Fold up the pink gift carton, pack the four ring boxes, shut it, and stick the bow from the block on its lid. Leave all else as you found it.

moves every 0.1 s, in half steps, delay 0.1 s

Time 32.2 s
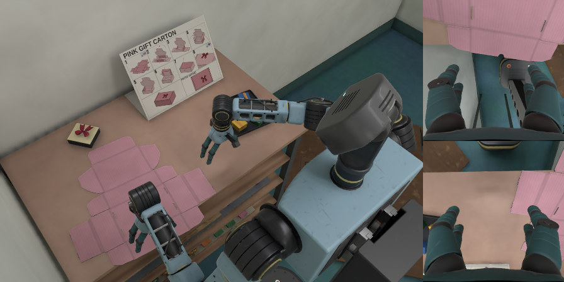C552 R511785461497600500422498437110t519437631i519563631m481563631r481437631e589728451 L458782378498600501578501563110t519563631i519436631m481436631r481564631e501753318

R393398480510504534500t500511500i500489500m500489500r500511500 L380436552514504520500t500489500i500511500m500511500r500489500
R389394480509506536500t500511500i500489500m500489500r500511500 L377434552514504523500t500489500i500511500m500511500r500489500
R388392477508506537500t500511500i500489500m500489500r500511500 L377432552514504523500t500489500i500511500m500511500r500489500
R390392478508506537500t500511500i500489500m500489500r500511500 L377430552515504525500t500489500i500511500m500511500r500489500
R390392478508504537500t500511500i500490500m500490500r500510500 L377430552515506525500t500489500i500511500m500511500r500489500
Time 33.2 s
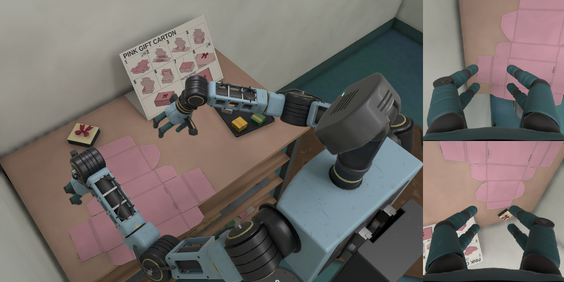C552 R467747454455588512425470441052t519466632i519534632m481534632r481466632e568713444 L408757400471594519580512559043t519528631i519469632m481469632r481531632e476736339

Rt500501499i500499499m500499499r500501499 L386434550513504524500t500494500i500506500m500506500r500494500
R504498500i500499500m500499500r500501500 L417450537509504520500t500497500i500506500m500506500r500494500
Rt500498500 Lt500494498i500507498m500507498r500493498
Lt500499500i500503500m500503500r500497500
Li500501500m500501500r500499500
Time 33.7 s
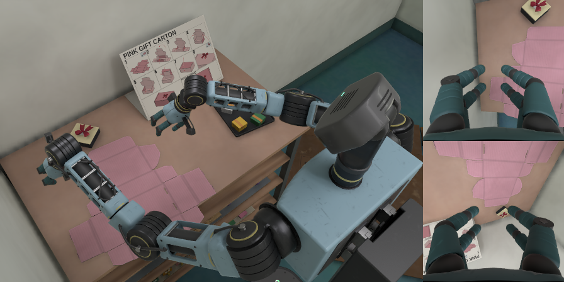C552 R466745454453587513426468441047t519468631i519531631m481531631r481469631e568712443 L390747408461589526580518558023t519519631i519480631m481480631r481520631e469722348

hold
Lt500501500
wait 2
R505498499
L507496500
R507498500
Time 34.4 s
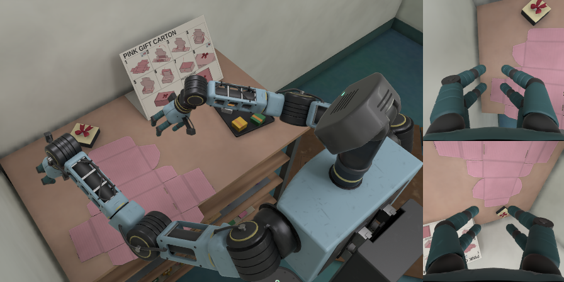C552 R466745454453587513426469441047t519468631i519531631m481531631r481469631e568712443 L389747408460588526579519558024t519521631i519480631m481480631r481520631e469722348

hold
hold
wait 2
R504500498 L503500499
R504506498e497504501 L503506499e496504500
R504518498e497514501 L504518500e496514500
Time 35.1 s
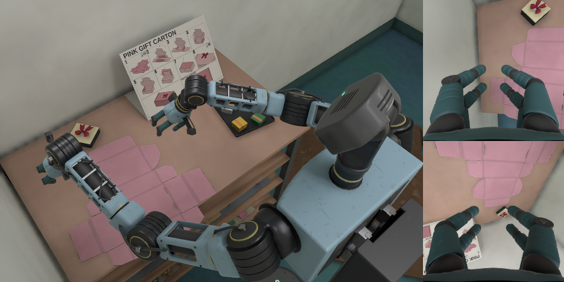C552 R466745454453587513426469441047t519468631i519531631m481531631r481469631e568713443 L390747408460588526579519558024t519521631i519480631m481480631r481520631e469722348

R504530500e497528501 L505530499e497528501
R504542500e497540498 L504542500e499540502
R504556500e498552496 L503556499e501550503
R503564499e498558496 L503564499e501556503
R503564499e498560496 L504564498e501558503
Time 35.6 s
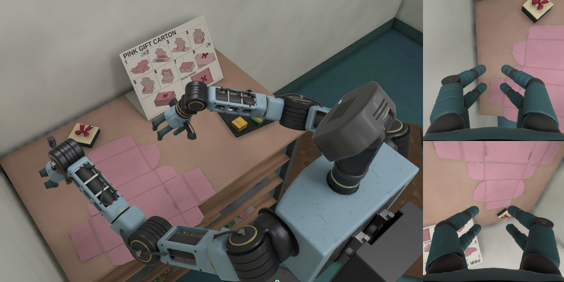C552 R466752454453587513426469441047t519468631i519531631m481531631r481469631e568719444 L390754408460588526579519558024t519521631i519480631m481480631r481520631e468729347

R503560499e498558496 L505558499e501556503
R504556500e497556498 L505554499e501554503
R504556500e497554498 L504554500e500552504
R504552500e497554498 L503552499e500552504
R503554499e497554498 L503554499e500552504
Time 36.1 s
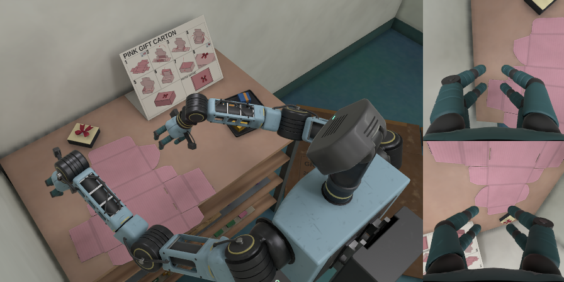C552 R466765454453587513426469441047t519468631i519531631m481531631r481469631e568731444 L390766408460588526579519558024t519521631i519480631m481480631r481520631e469741347

R503556499e497554498 L503556499e500554504
R504558498e497556498 L503558499e501554503
R504554498e497556498 L503554499e500554504
R504554500e497556498 L505554499e498554503
R504554500e497556498 L505552499e500554504
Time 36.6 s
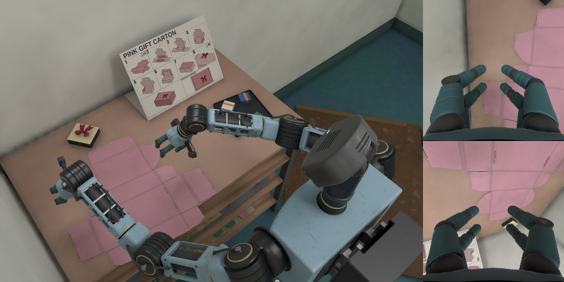C552 R466776454453587513426469441047t519468631i519531631m481531631r481469631e568742444 L390778408460588526579519558024t519521631i519480631m481480631r481520631e469752347

R503554499e497554498 L504554498e501554503
R503554499e497554498 L503554499e500552504
R503556499e497554498 L503554499e498552503
R503556499e497556498 L503554499e498552503
R503556499e497556498 L503554499e498554503
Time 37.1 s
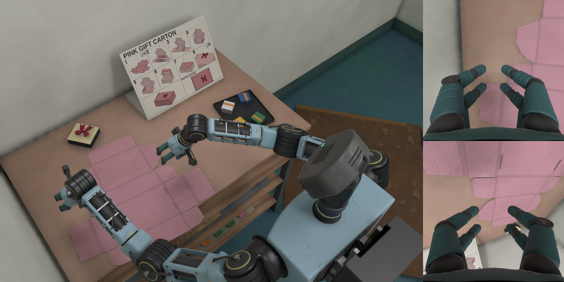C552 R466787454453587513426469441047t519468631i519531631m481531631r481469631e568753444 L390789408460588526579519558024t519521631i519480631m481480631r481520631e469763347

R504556500e497558498 L503556499e500556504
R504554500e498556499 L503554499e500556504
R503548499e498554499 L504546500e498552503
R503536499e496544500 L504534500e498542503
R504522498 L503522499e498528503
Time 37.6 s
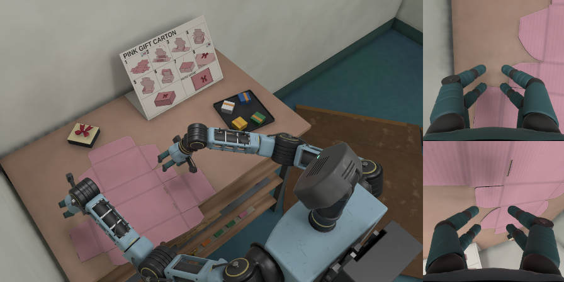C552 R466799454453587513426469441047t519468631i519531631m481531631r481469631e568765444 L390800408460588526579519558024t519521631i519480631m481480631r481520631e469775347

hold
hold
hold
hold
R502520501 L504518500
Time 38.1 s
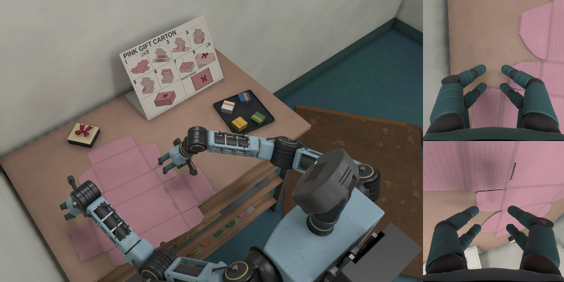C552 R467802454453587513426469441047t519468631i519531631m481531631r481469631e568769444 L390803408460588526579519558024t519521631i519480631m481480631r481520631e468779347

R501538503500498500500 L503536502
R501548503 L503546502
R501546503 L502544501
R503536502 L503534499
R504526500 L505524496500498500500
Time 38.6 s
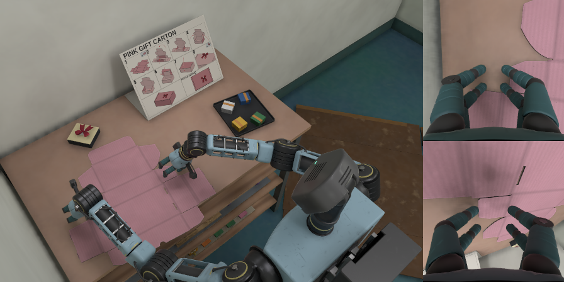C552 R466809454453587513426469440047t519468631i519531631m481531631r481469631e568771443 L390810409460588526579519558024t519521631i519480631m481480631r481520631e469781347

R510518492498496499500 L518516483498496499500
R515512483497492498500 L531510467495492497500
R523510481494490499500 L545510460493490496500r500502500
R534510486492490498500t501497501 L559508463491488495500
R562508509493490496500t501495501 L588508485491488495500r500505501
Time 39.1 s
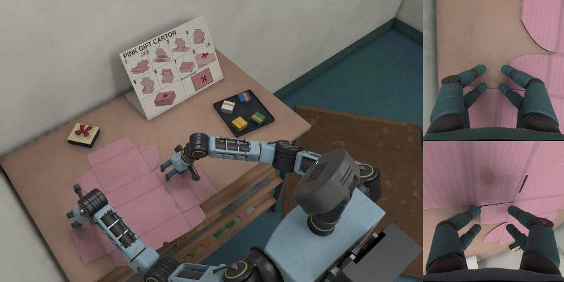C552 R468811452453588510428468438043t518472630i519531631m481531631r481469631e570773443 L394812404460589523577519561024t519521631i519480631m481480631r481517630e471785344

R589508535493488496500t501494502 L614506508491488495500r500507502
R608508553495488497500t501492502 L632506526492488493500r500508503
R614508562495488497500t501490502 L635504535492488493500r500510504
R616508563495490497500t501489502 L633506538492490493500r500511504
R614508559496492495500t501487502 L628506540492492493500r500512504e538524523
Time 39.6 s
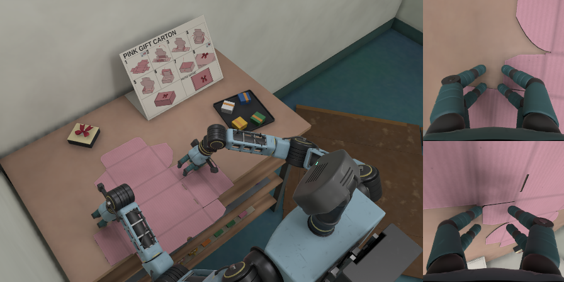C552 R485811459454589503433467434041t519474630i519531631m481531631r481469631e583778452 L416812406462591515573520566024t519521631i519480631m481480631r481516630e478794342

R614510555496496495500t501487502 L620506542492494493500r500513504e533518527
R612510551496498495500t501486501 L616506544492498493500r500514504
R609510547496498495500t501485501 L609506544492500493500r500514503
R603510546496498495500t501484501 L604508544492500493500r500515503
R598510543495500497500 L596508542r500516503
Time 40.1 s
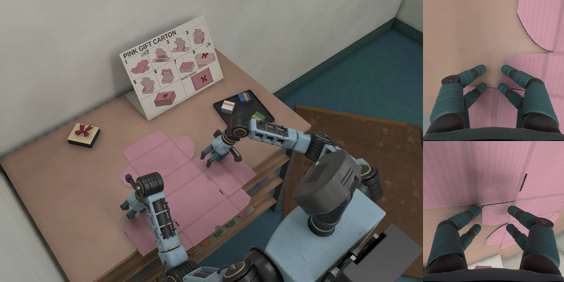C552 R507811469456590500434467433044t519472631i519531631m481531631r481469631e602781458 L439813414465593510572520567024t519521631i519480631m481480631r481517630e485798347

R593512540495500497500t500485501 L590508540493500496500r500516503
R582512535t500485501 L579506536495500497500r500517503e521502527
R569512530498500496500t500484501 L568506531e494490510
R548512522 L546508521497500498500r500517503e480486498
Lr500517503
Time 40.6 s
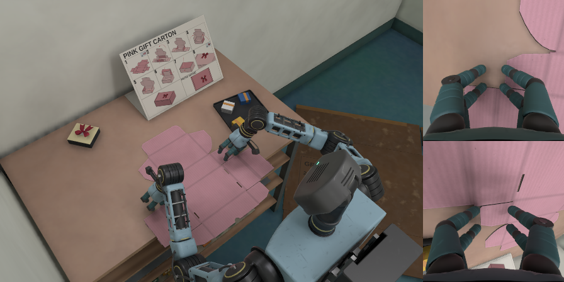C552 R523811476458591498433467433045t518470631i519531631m481531631r481469631e617781460 L455812421467594507572520566024t519521631i519480631m481480631r481520630e489799353

Rt501484501
L506508501
Rt501483501
Lr500517504
R504508500t501481500i500503500m500503500r500497500 L505502503t500502500i500497500m500497500r500519503e490496494
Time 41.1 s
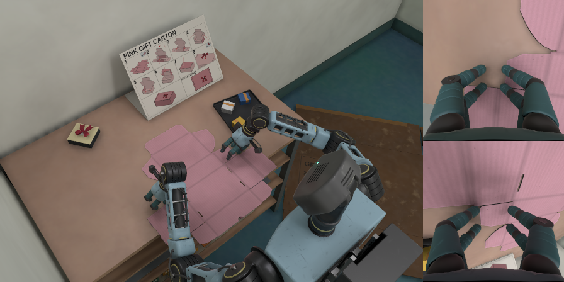C552 R524811477459591498433468434046t519469631i519531631m481531631r481469631e619780461 L457813422468595507572520566024t519521631i519480631m481480631r481520630e487797353

R504486498t501480500 L507482504500502500500r500520503e447464484
R506464490498504499500 L513462506502506497500r500520503e420438478
R514460464496522500500i500501500m500501500r500499500 L525456508504528486500e419434472
R524466433494542499500t500502500e522498499 L542460511509556473500r500495499e430438465
R537482396489564498500t499513500 L561474516515578463500r500487498e440446457
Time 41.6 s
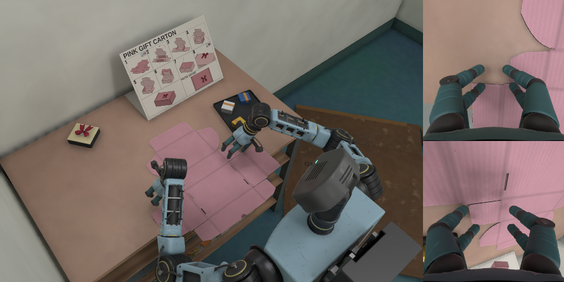C552 R526807474459591499428467438067t519450631i519534631m481534631r481466631e620779461 L460808424472595510578517560029t519523631i519477631m481477631r481539634e478790350

R545494375488578497500t499515500 L571486522522592460500r500485498e458462458
R550500362484586500500 L578494526528596461500r500490498e478486463
R550502359484588500500 L580496530536598463500
R546502365484586500500t500502500 L582496531546598467500
R536502370487582499500e453526486 L581496532553596471500
